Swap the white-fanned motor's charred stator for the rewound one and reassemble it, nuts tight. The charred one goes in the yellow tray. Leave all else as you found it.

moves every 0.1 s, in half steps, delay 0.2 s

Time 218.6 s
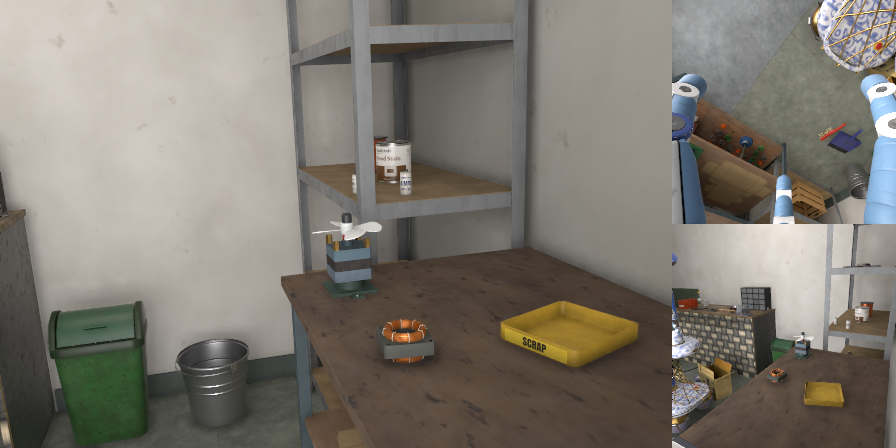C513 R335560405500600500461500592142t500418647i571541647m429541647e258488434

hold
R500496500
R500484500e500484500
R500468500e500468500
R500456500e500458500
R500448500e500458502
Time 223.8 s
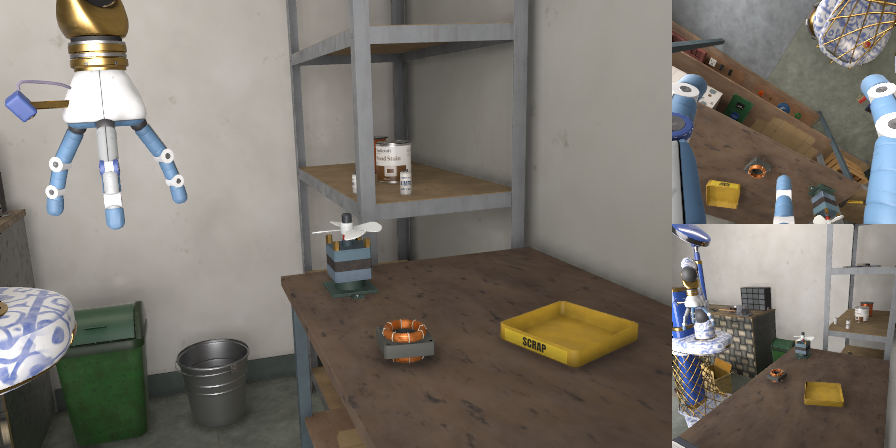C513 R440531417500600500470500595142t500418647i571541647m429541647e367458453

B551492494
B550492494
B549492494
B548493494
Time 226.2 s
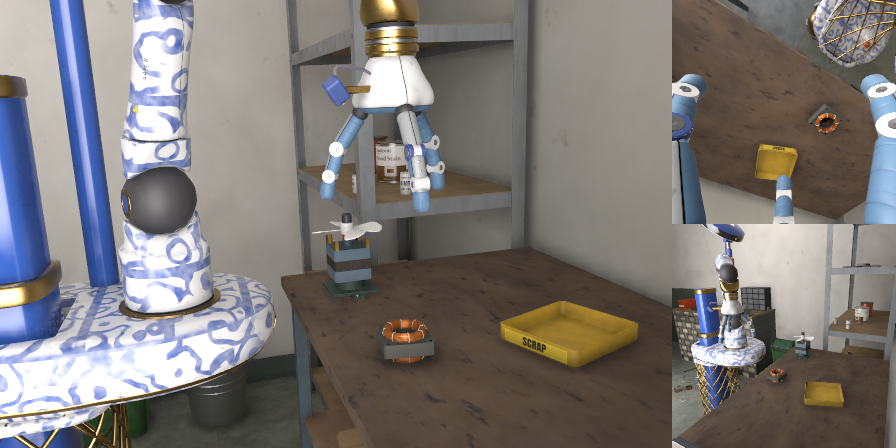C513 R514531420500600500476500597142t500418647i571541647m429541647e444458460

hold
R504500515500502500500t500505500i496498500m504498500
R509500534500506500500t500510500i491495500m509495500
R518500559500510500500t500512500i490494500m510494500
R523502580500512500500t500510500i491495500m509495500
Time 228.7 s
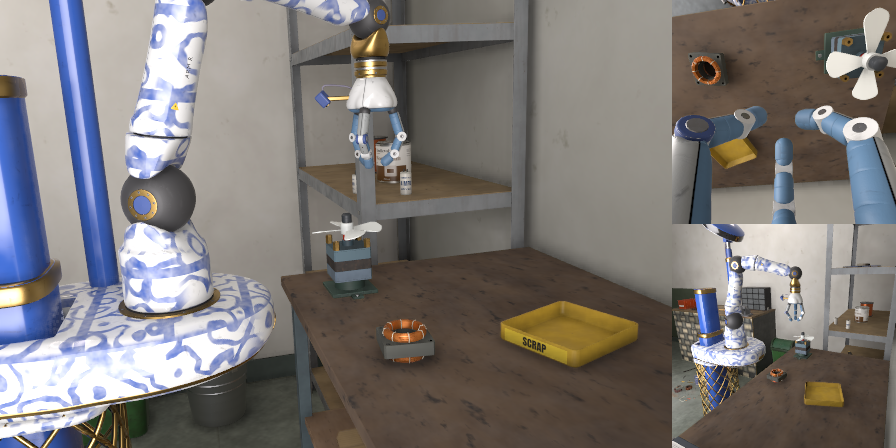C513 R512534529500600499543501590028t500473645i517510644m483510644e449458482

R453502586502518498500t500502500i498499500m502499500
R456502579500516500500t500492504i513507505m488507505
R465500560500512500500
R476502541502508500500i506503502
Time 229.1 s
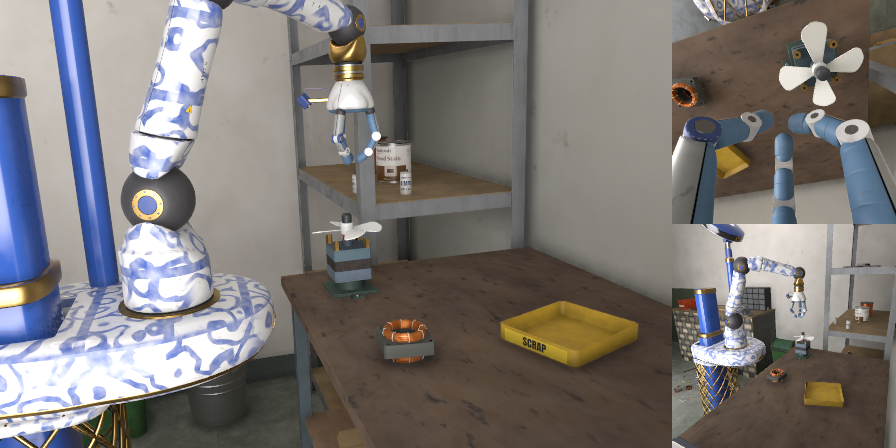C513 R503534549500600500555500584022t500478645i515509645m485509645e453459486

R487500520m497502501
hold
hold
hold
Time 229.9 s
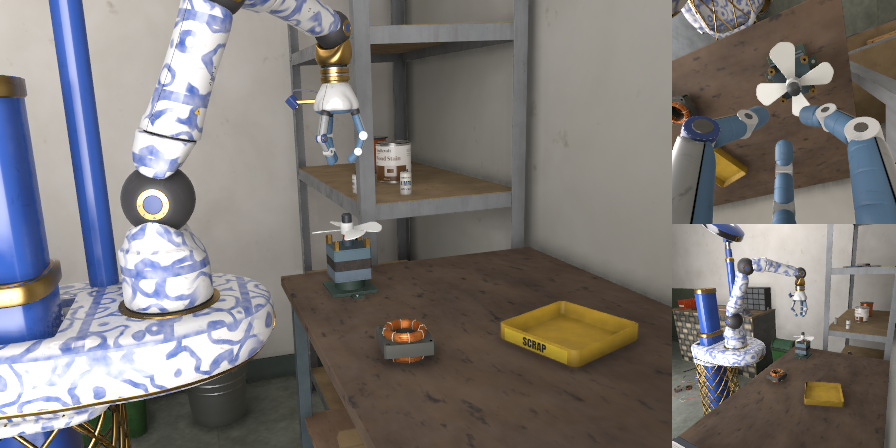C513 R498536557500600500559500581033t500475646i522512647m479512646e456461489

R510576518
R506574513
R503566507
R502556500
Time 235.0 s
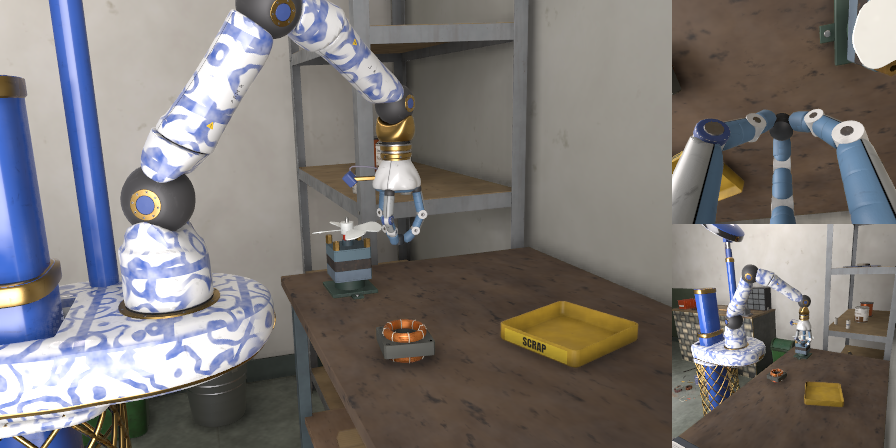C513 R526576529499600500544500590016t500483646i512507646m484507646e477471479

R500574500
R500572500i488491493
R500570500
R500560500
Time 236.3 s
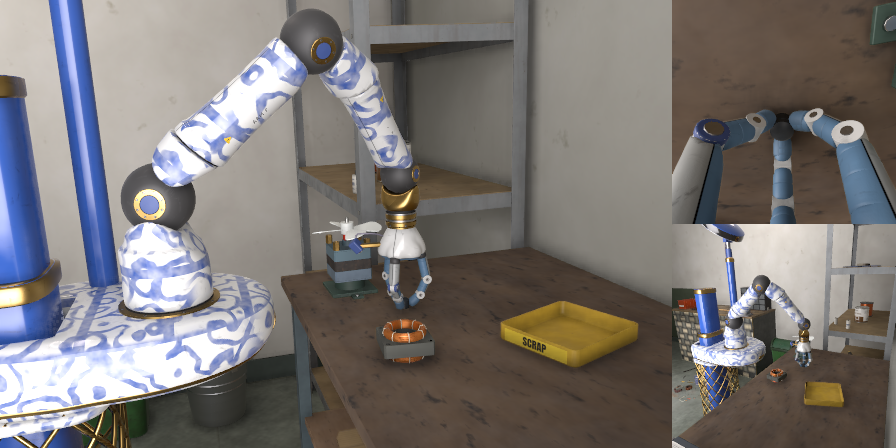C513 R526604529500600500545500590016t500483646i513507646m485507646e490483485

Rt500498500i501501500m499501500
Rt500498499i502501499m498501499
R500498500t500498500i502501500m498501500
R500488500t500492500i509506500m492505500e497496492
R500474500t500492500i510506500e492490489
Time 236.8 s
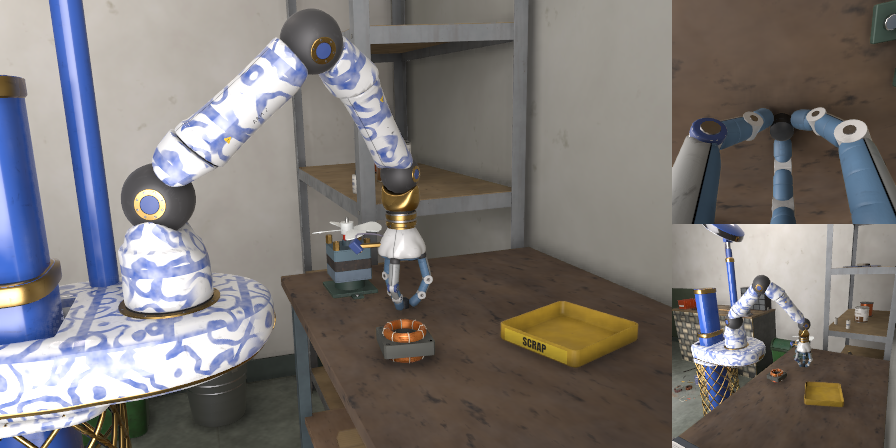C513 R527604529500600500545500589022t500480646i515508646m482509646e490483484

R500456500e482480487
R500440500m497503500e474472486
R500428500e468468485
R500424500e466468487
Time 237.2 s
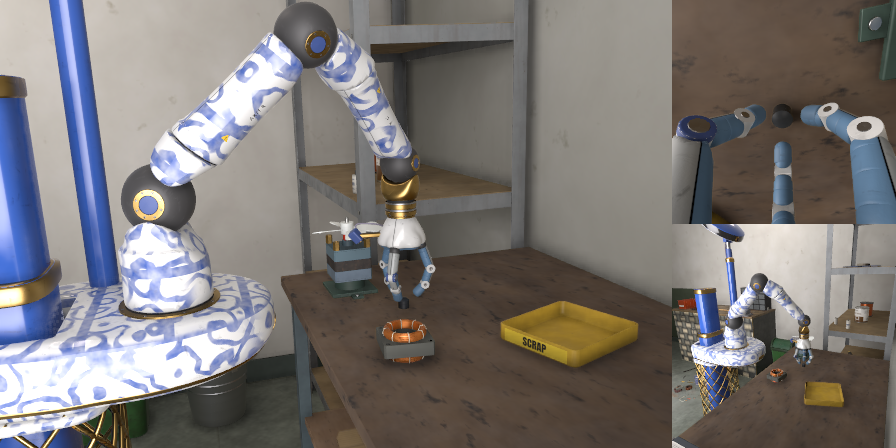C513 R527595529500600500545500589040t500472647i524514646m475513646e486479482

R500422500e465470489
R497422504e465472491
R490418513e462472497
R478418527e461472504
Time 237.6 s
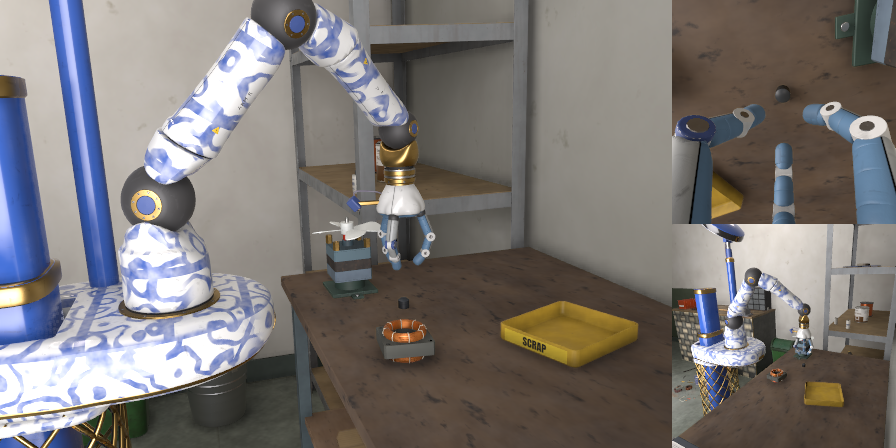C513 R526579529500600500545500589041t500472646i525514646m475514646e478472479

R461432549
R446452565
R441464576
R438468578500498500500
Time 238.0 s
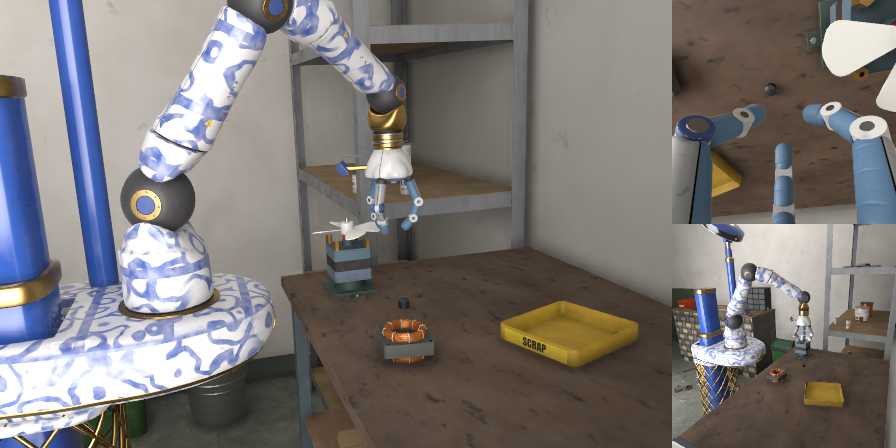C513 R519565538500600500545500589041t500472646i525514646m475514646e470467482

R436470578
R439476574
R448502563
R463532545
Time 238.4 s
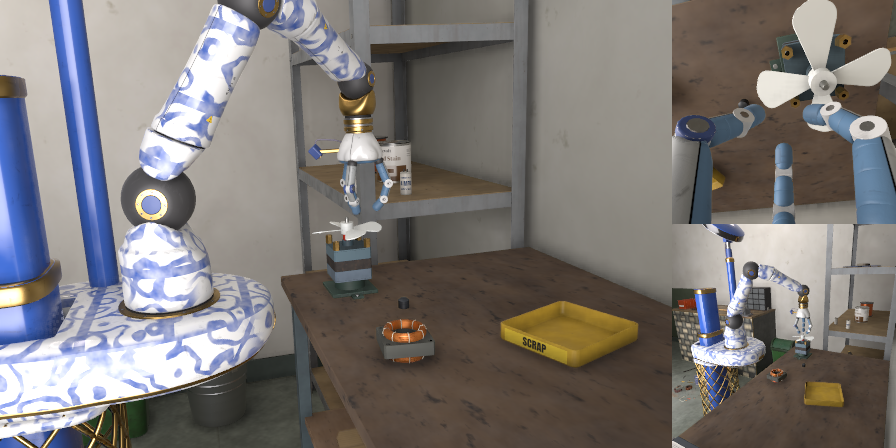C513 R506558555500600500545500590041t500472646i525514646m475514646e466465489

R482544524
R495542507
R500534500
R500526498
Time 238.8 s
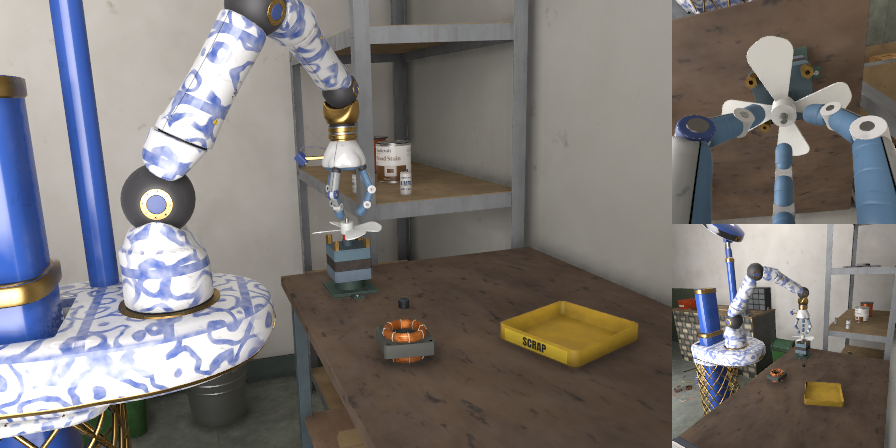C513 R501566561500600500545500589041t500472646i525514646m475514646e469468494

R500514500
hold
hold
hold
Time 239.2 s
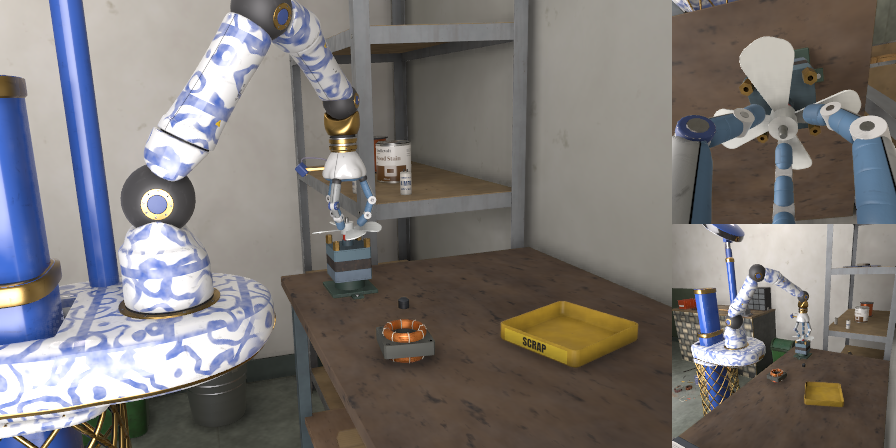C513 R501569561500600500545500590041t500472646i525514646m475514646e470469495

Rt500505500i496498500m504498500
hold
Rt500505500
Rt500505500i496498500m504498500
Rt500505500i497498500m504498500
Rt500505500i497498500m504498500
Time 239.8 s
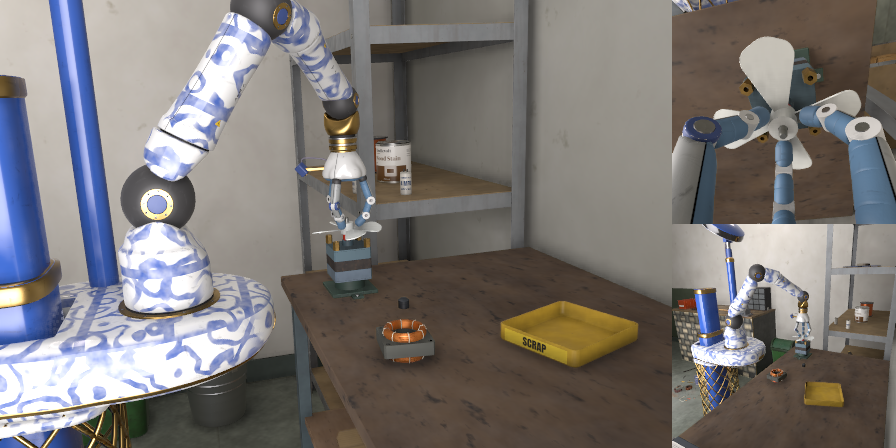C513 R501569561500600500545500590032t500477646i521512646m479512646e470469495

Rt500502500i496498500m504498500
Rt500499500i496498500m504498500
Ri496498500m499500500
Rt500505498i496497498m505497498
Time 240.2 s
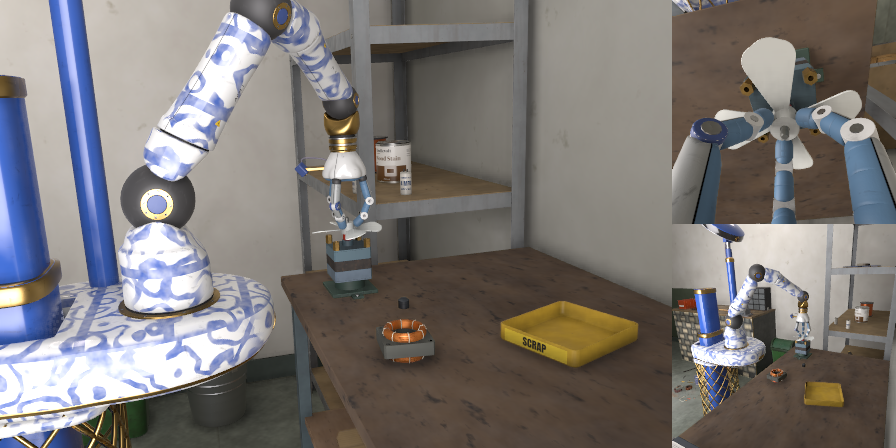C513 R501569561500600500545500590025t500480647i517510647m482511647e470469495

Rt500515494i486492492m516491492
Rt500520491i481489488m522488487
R500496500t500518492
R500488500
R500474500t500517491i480488487m521488487
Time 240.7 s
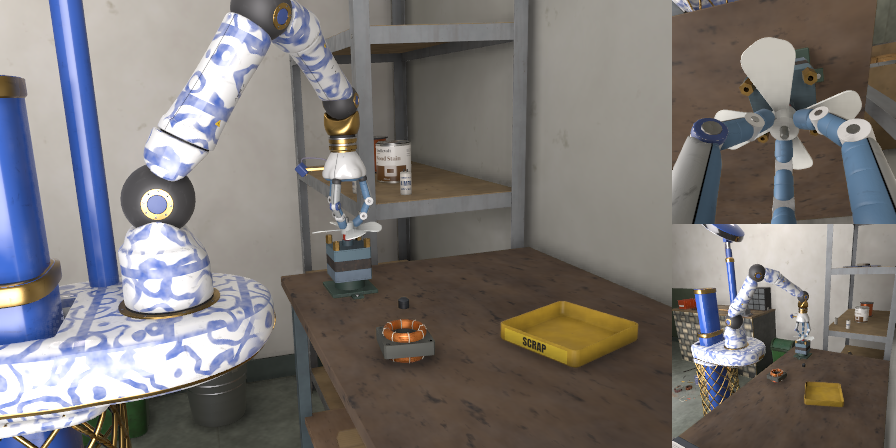C513 R501569561500600500545500590021t500482646i516509646m484510646e470469495

R500460500t500519490i477487485m523486485
R500452500t500521488i475485483m526485482
R500444500t500522487i474485481m527484481e488490488
R511440506500512500500
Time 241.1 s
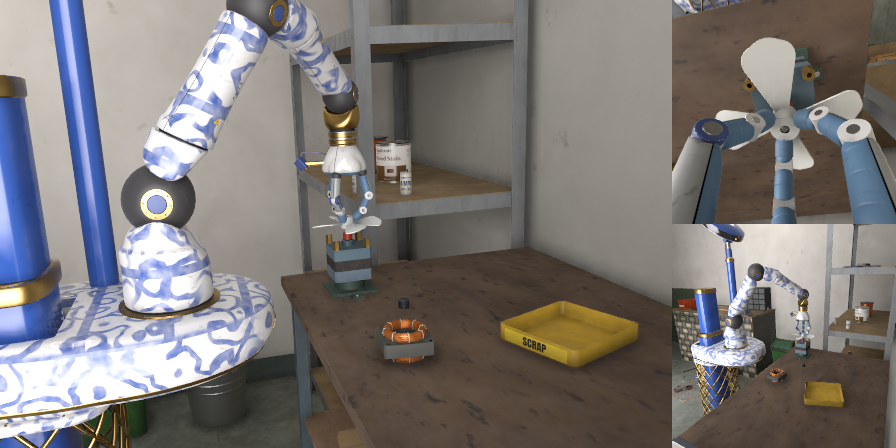C513 R501564561500600500545500590021t500482646i516509646m484510646e468467493

R530442516500532500500t500522488
R555470528500554500500
R577504539500578500500
R588532545500590500500
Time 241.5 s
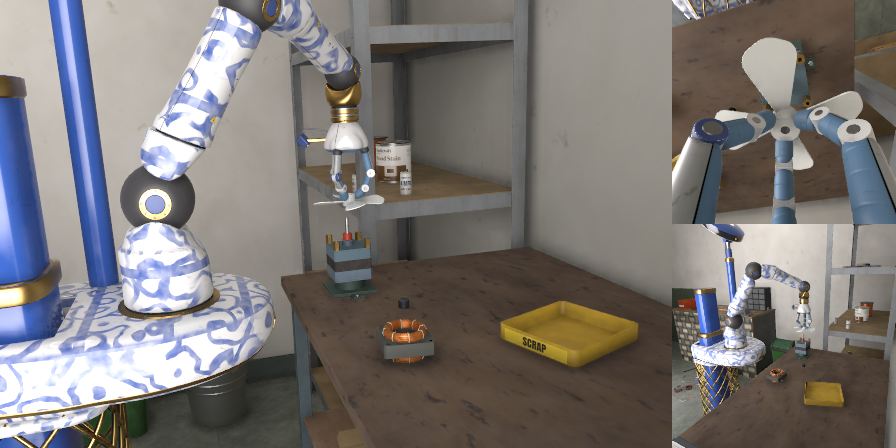C513 R505552563500600500558500582020t500483646i516509646m484510646e469468495

R588546547500590500500
R583554544500584498500
R575564539501578496500
R564572533501568496500
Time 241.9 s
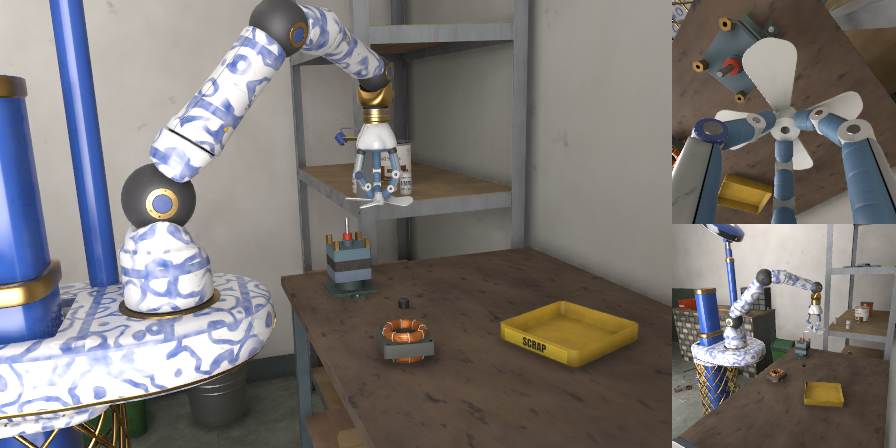C513 R523559572499600500595501532020t500483646i516509646m484509646e480481508

R553580528502556498500t500520489i474483481m528489482
R543586522502544498500
R532590517500532498500
R519590509500520498500
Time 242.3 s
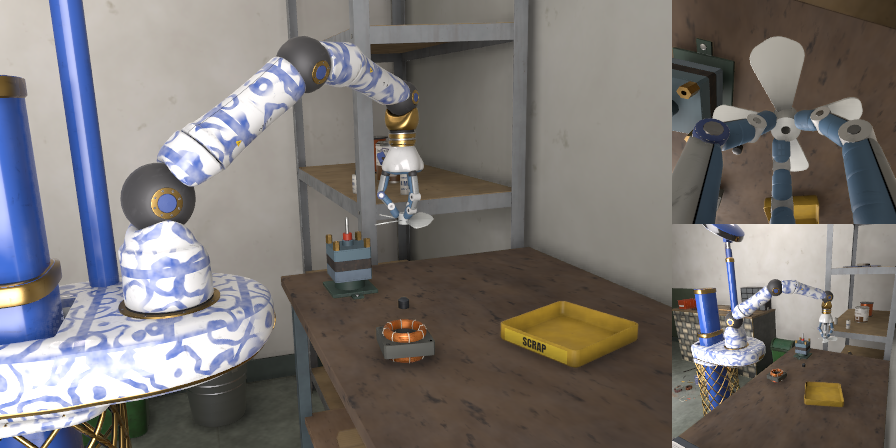C513 R536575579499600500599501486020t500484646i516510646m483507645e487495518

R509590505502510498500m529490482e519542509
R504578503502504498500e518534505
R502560500
R500540500
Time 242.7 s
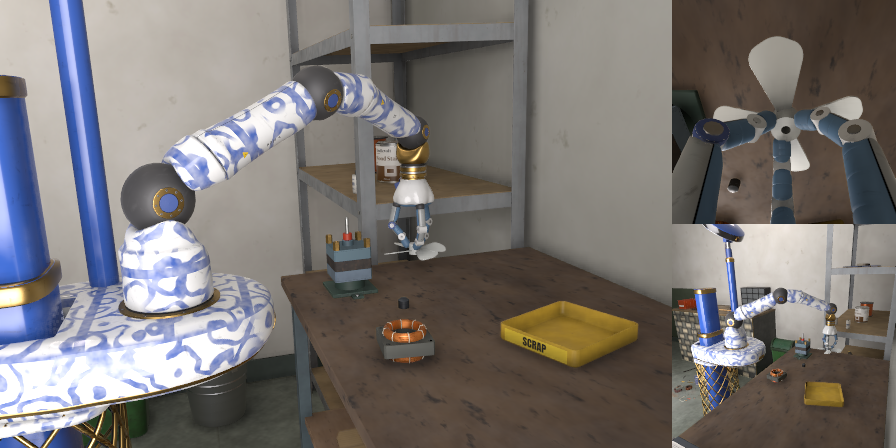C513 R539593581499600500596501473020t500484646i516510646m484507645e491505521

R500524500t500518491i476484484m526492485
R500514500t500513493i481487488m522495489
hold
Ri479487487m521494489
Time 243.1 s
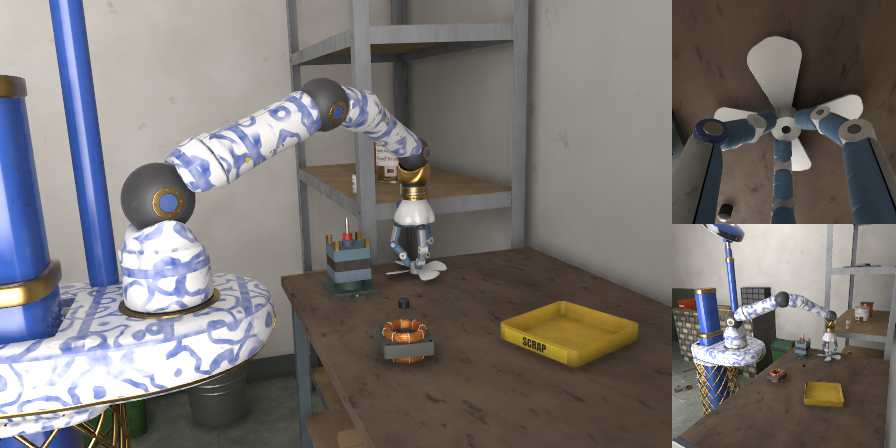C513 R540601581500600500596500472020t500484646i517510646m484508646e492508522

Rt500513494
Ri477487487
Rt500507497i488493494m510496495
R500500500500498500500t500500499i499500500m501500500
Rt500499500i501500500m499501500
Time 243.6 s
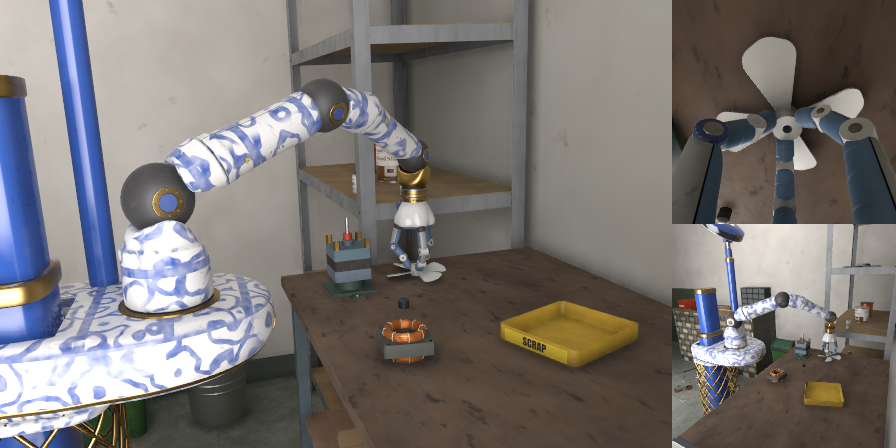C513 R539601581500600500596500473020t500484646i518509646m485510646e492507522

Rt500499500i501501500m499501500
Rt500498500i501501500m499501500
Rt500497500i502501500m498502500
R498492500t500493500i505503500m494503500
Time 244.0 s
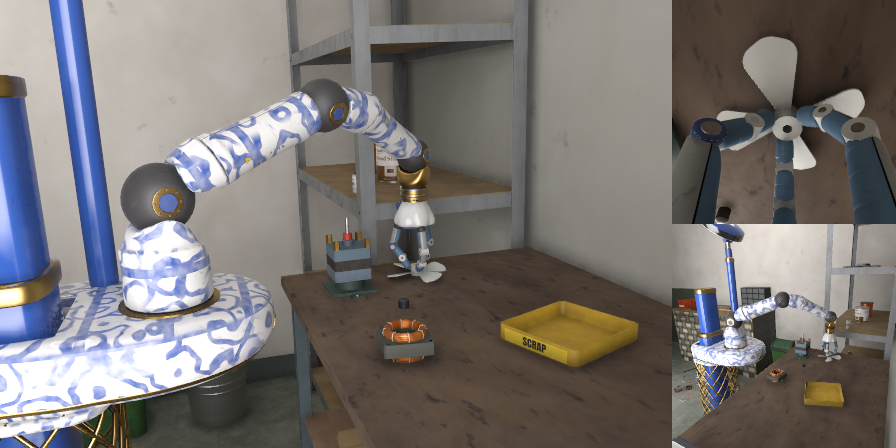C513 R539602581500600500596500473025t500482646i520511647m483511646e492507522

R498482500t500493501i504503500
R500462498i502502500
R500438498m498501501
R491418495
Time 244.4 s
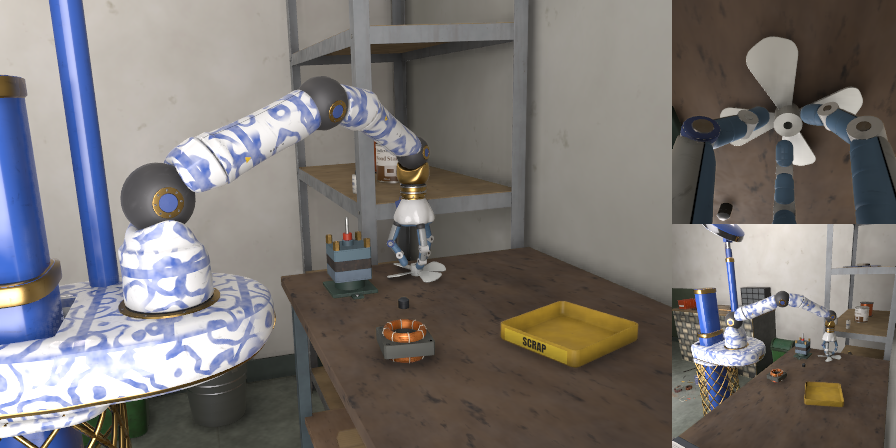C513 R539598581500600500596500473037t500474646i524513647m478513646e491505521

R475406488t500499500
R459406478
R440416467
R425430461
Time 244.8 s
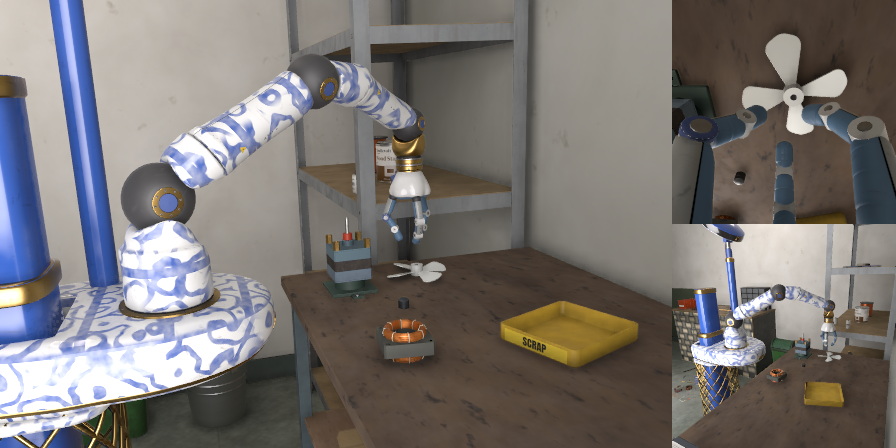C513 R535579578500600501596500474038t500473647i524514647m477514647e486492517

R415440455e447420448
R414446455
R414448453498502502500
R414458455
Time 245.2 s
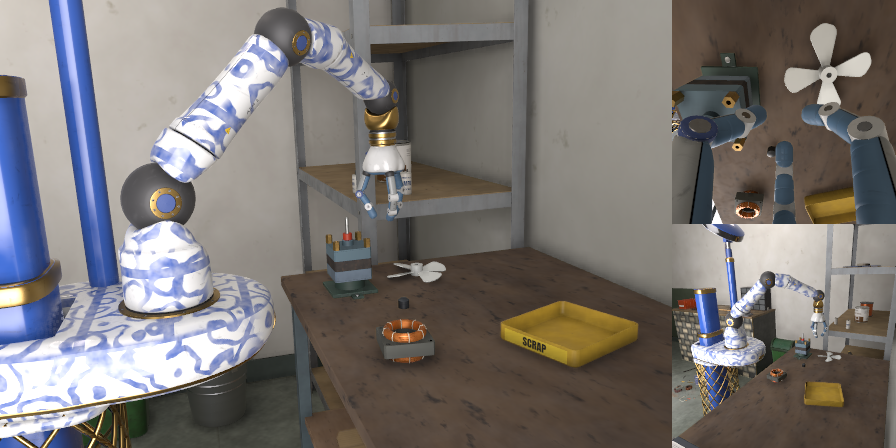C513 R518566570501600501596499474038t500473647i524514647m477514647e474475506

R417478458
R438510467
R470544484
R492562497
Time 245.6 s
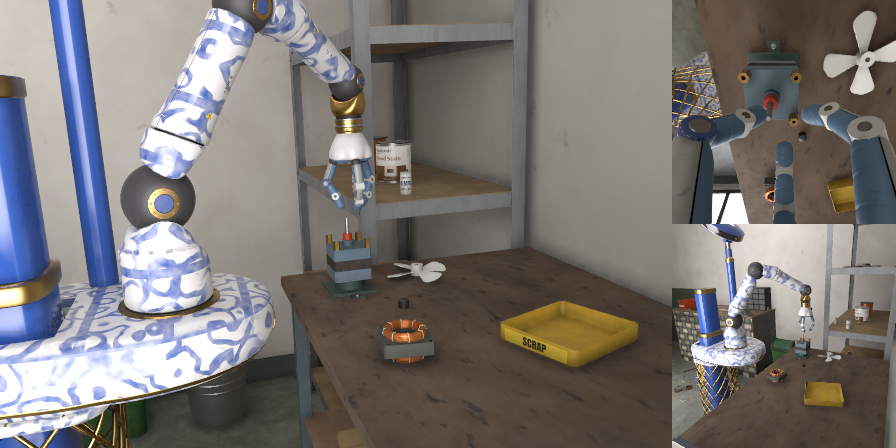C513 R502561561501600500596499473038t500473647i524514647m477514647e461465498

R500560500
R500546498
R498532500
R500520500
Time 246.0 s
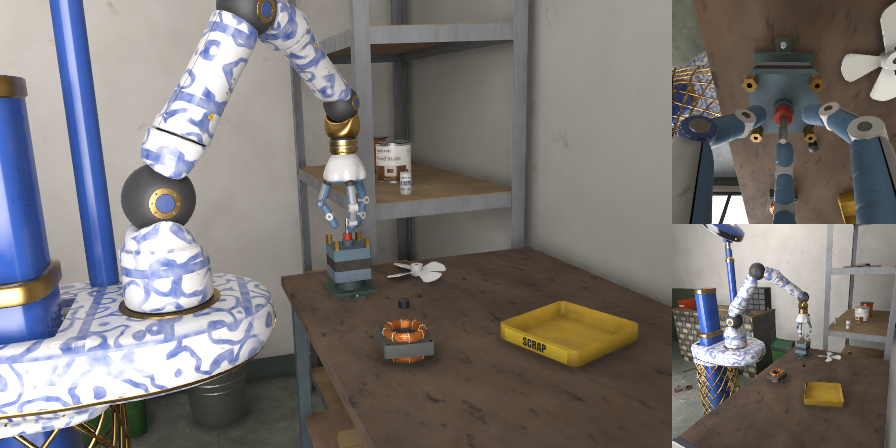C513 R501573561500600500596500473038t500473647i524514647m477514647e465467501

R500508500
hold
hold
Rt500505500i495498500m505497500
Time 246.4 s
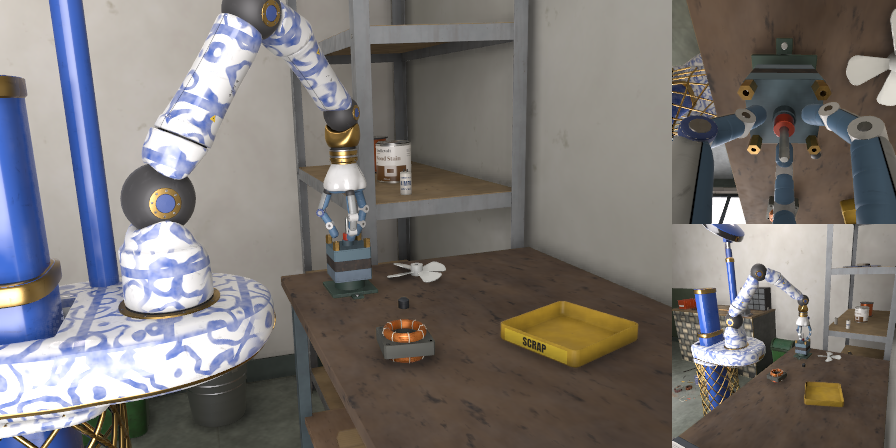C513 R501576561500600500596500473038t500473647i524514647m477514647e466468502

hold
Rt500505500i495498500m505497500
Rt500505500i496497500m505497500
Rt500505500i496497500m505497500
Rt500505500i496497500m505497500
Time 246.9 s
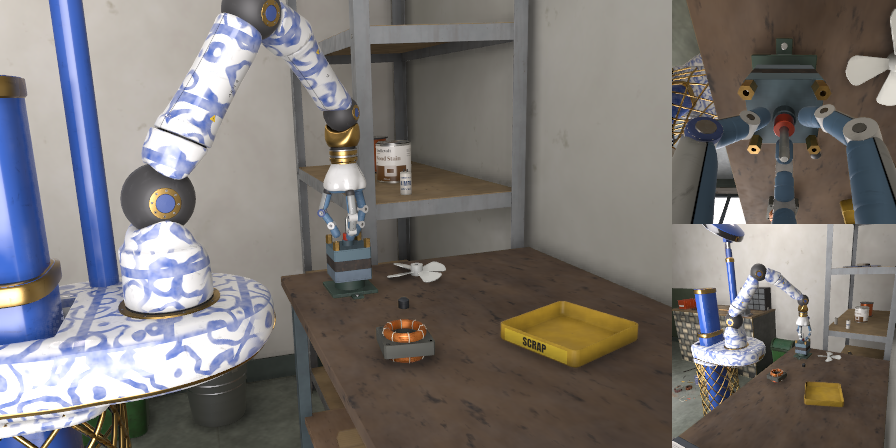C513 R501576561500600500596500473028t500478647i519512647m482511647e466468502

Rt500505500i495497500m505497500
Rt500505500i495497500m505496499
Rt500505500i495497500m501499499
Rt500504498i495497497m507496496
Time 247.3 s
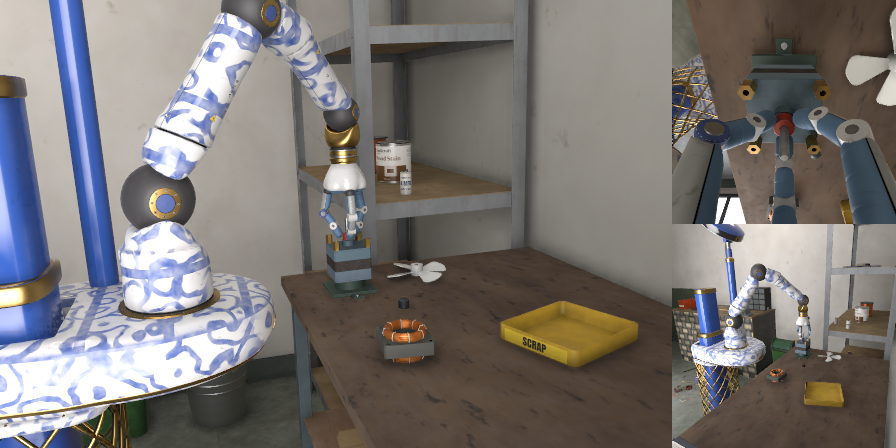C513 R501576561500600500596500473017t500484647i515508647m486509648e466468502

Rt500512494i485491491m517490490
Rt500515491i481489487m522487486
R500496500m521488487
R500488500
R500474500t500515492i480489487m521488487
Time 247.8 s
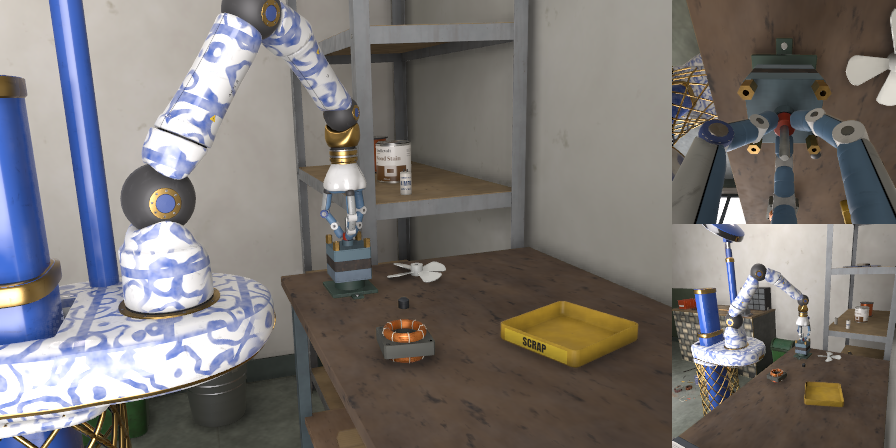C513 R501576561500600500596500473013t500486646i513508647m488508647e466468502

R500460500t500517491i478487485m523486485
R500450500t500519489i476486482m525485482
R500446500t500520488i474485481m526485481
R503440496500502500500
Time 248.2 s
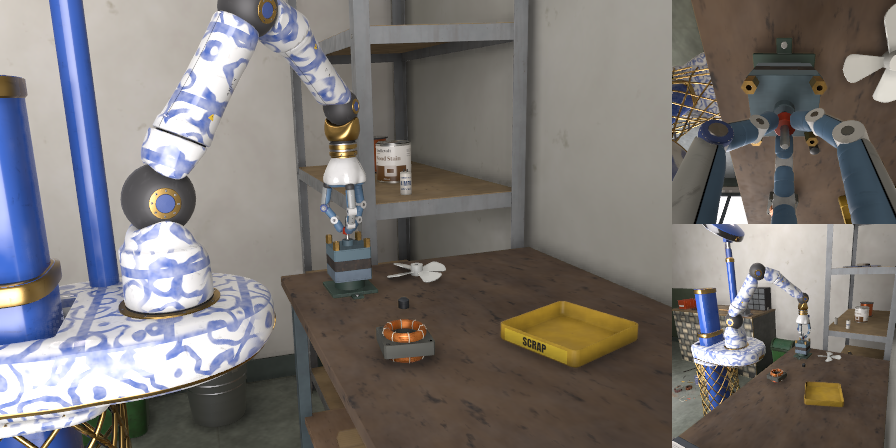C513 R501570561500600500596500473013t500486646i513507646m488507647e463466500

R509438491500506500500
R528462476500514500500
R555512455500524500500
R571546440500532502500t500517490i477487484m524488484
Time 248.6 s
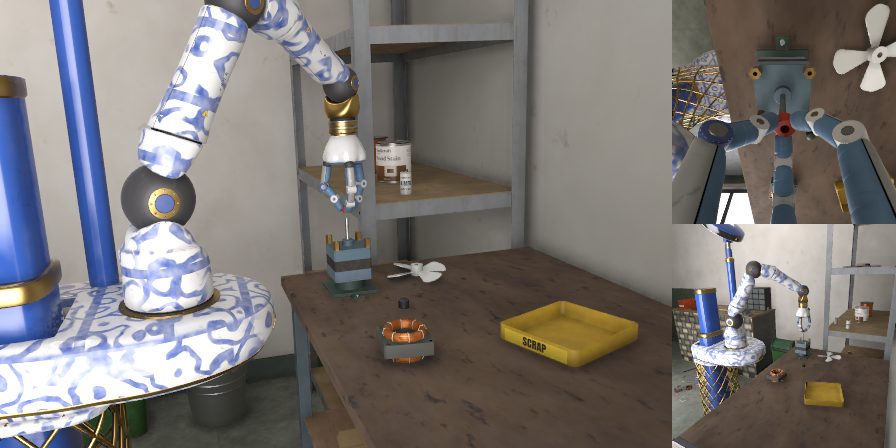C513 R502558560501600500595500470012t500486646i513508646m488506646e459463497

R576556434500536502500t500513493i481489488m520491488e544518486
R576554434500536500500t500515492i479488486m522489486
R578554436500536498500t500517490i476486483m524488483
R578554436498536498500t500520489i474485481m526486482
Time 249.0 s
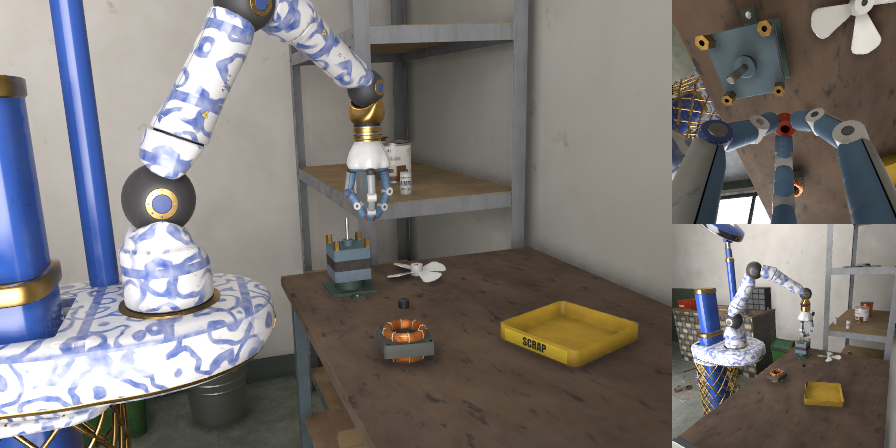C513 R517567547499600500586501448013t500486646i513507646m488507647e468467495

R576554436498536498500
R572558438500534498500
R564566447500530498500t500519489
R551576457500524498500
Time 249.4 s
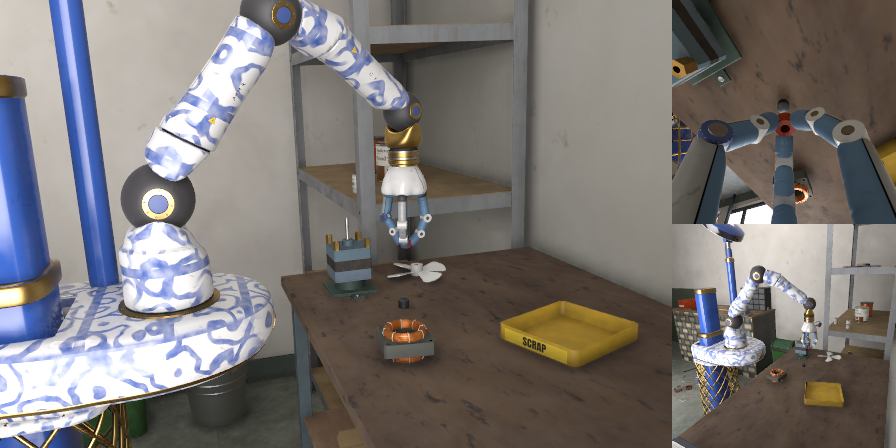C513 R533579533499600500569500428012t500486646i514507646m488507646e478473493

R535584471500516498500
R519578482500508498500
R509562495
R502544500
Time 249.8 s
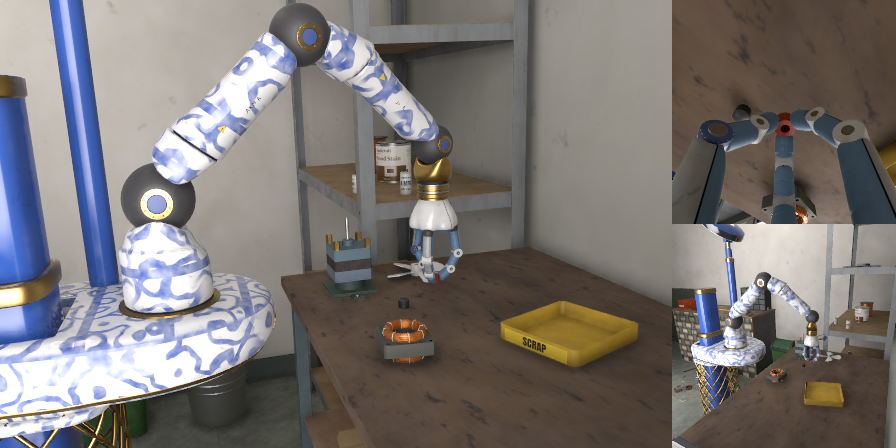C513 R543595525499600500557500418012t500486646i514507646m488507646e488483494

R500528500t500517491i476487484m523489485
R498514500500500500500t500513493i480490487m519491489
hold
hold
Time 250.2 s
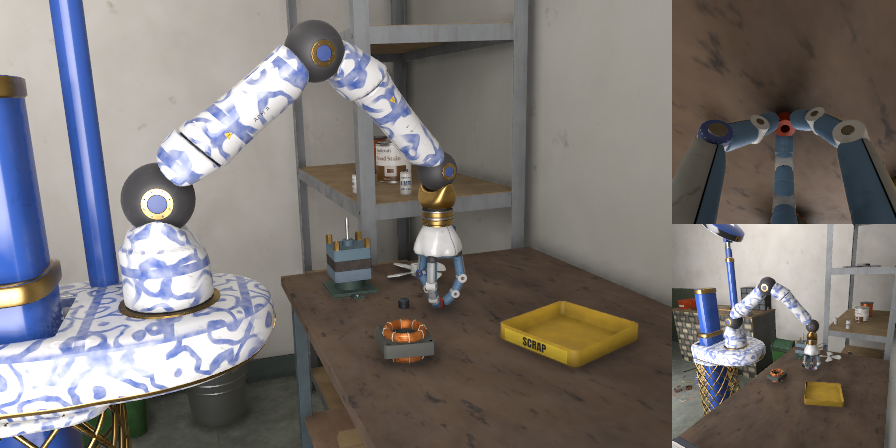C513 R543604525500600500557500418013t500486646i514507646m488507646e491486495

hold
Rt500507497i489495495m510495495
R500500500500498500500t500499500i500500501m501500500
Ri501500500m499500500
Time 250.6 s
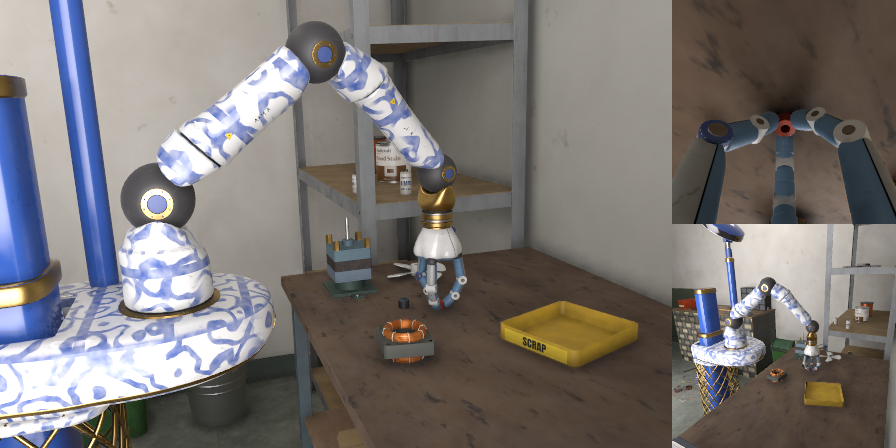C513 R543604525500600500557500418013t500486646i514507646m488508647e490486495

Rt500499500i501501500m499501500
Rt500499499i501501499m498501499
Rt500498499i502501499
Rt500492500i506504500m493504500
R500498500t500493501m494503500
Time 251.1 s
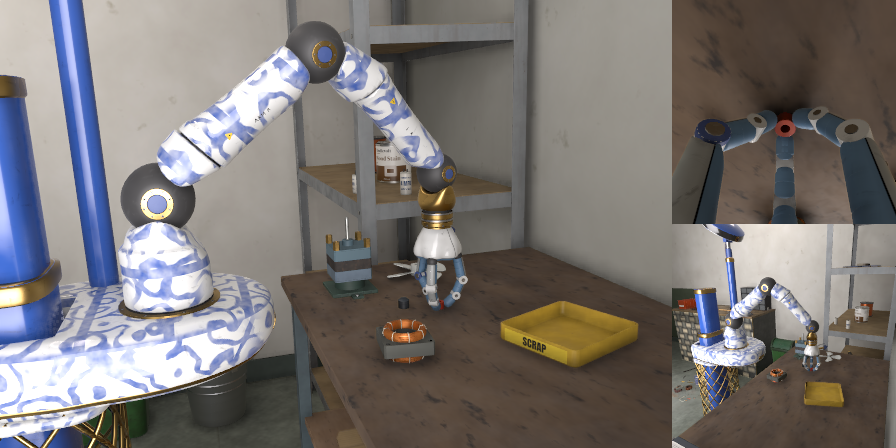C513 R543604525500600500557500418019t500483646i516509646m486509646e491486495

R500488500t500495501i503502500e499496492
R500476500
R498454500m499500500
R493434503
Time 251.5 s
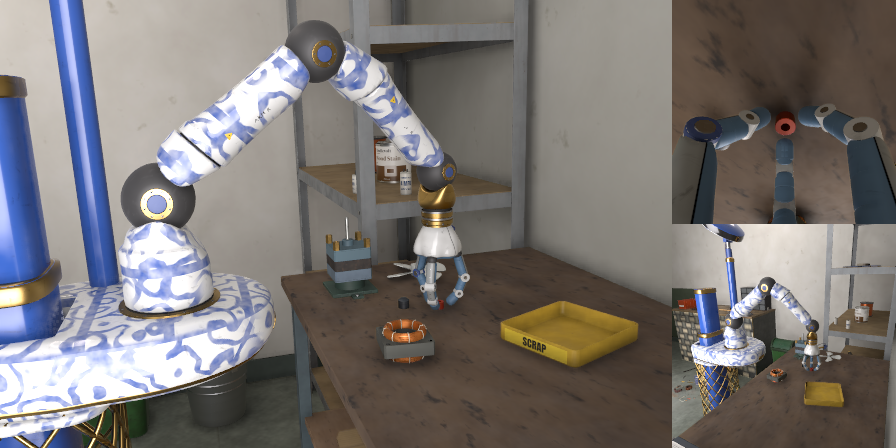C513 R543602525500600500557500418031t500477647i521512646m480512646e490485494

R476422511504506499500
R457420520507510497500
R435428529509514495500
R422442535511516494500
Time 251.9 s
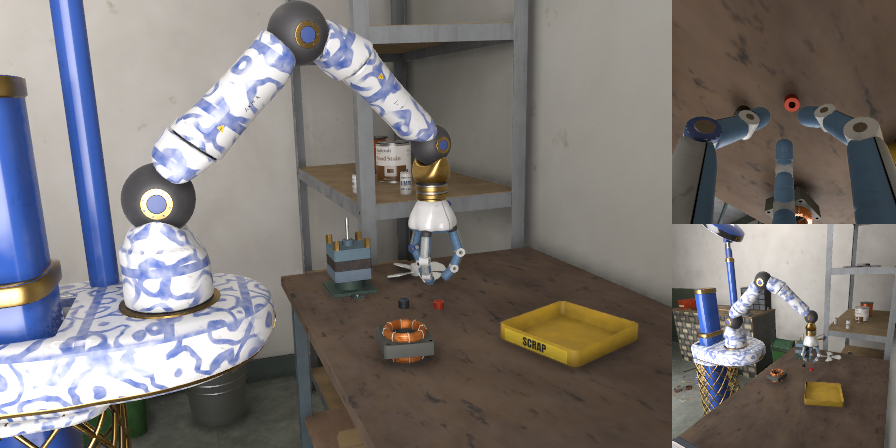C513 R539586527502600503554501416031t500477647i521511646m480512646e481475492

R416450538513518496500
R416450538515518496500
R416452538515518496500
R416452538515518496500
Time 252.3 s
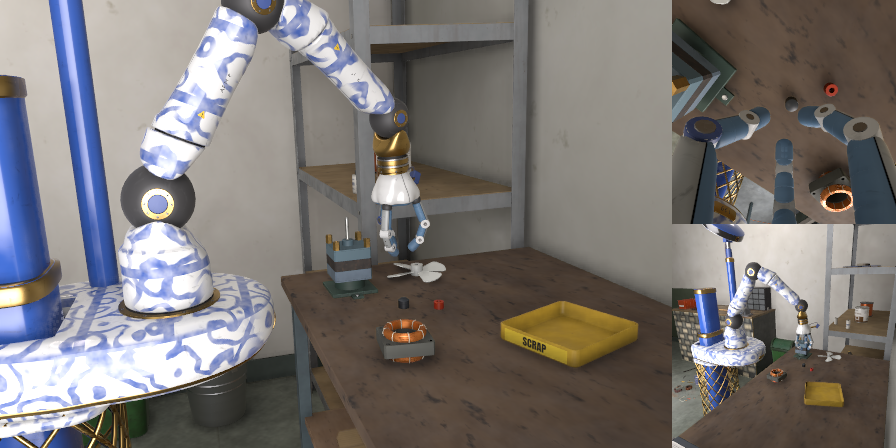C513 R522575535507599511544507410031t500477647i521511646m480512646e463464490

R416452538514518498500
R418454539514518498500
R420468537512518498500
R426488534512516500500
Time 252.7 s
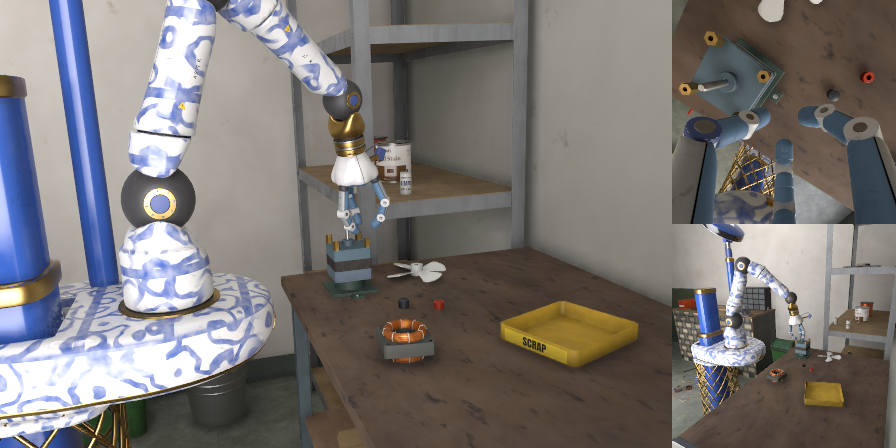C513 R504564544513597520531515406031t500477647i521511646m480512646e445457487

R454522522
R482550510504502501500
R497554504
R500540500
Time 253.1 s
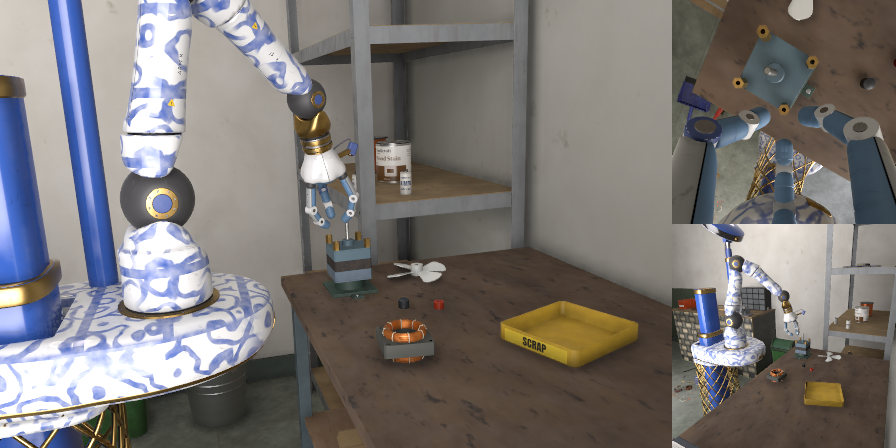C513 R494568549515596525525521405031t500477647i521511646m480512646e440456487

R500522498
hold
R500500500
hold
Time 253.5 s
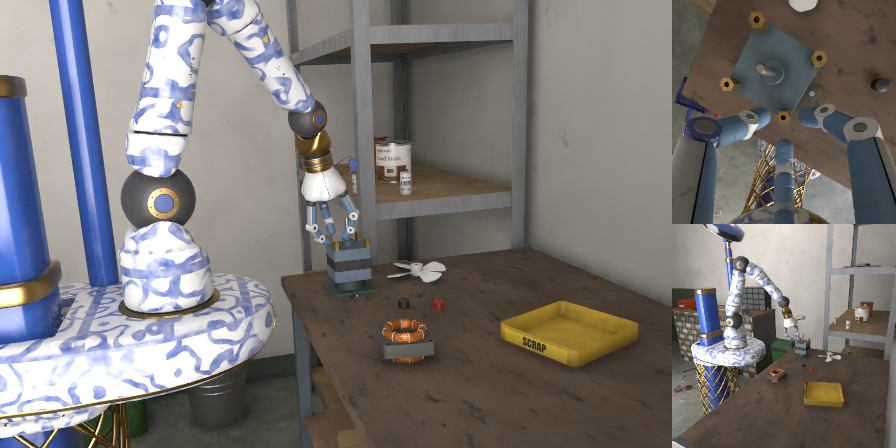C513 R494573549515596525525521405031t500477647i521511646m480512646e444457489

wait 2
R502506502
R502512502
R504516503500498500500
R503518505
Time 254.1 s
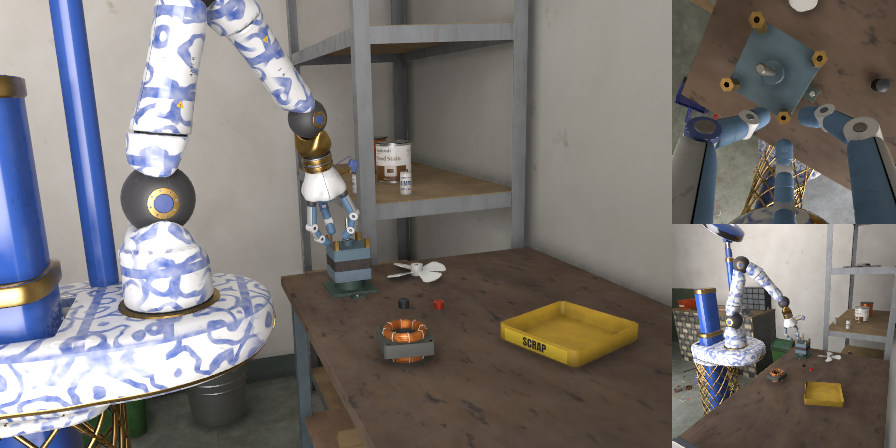C513 R494574549515596525525521405031t500477647i521511646m480512646e445457490

R503518505
R501514504
R500508500
R500502500500498498500
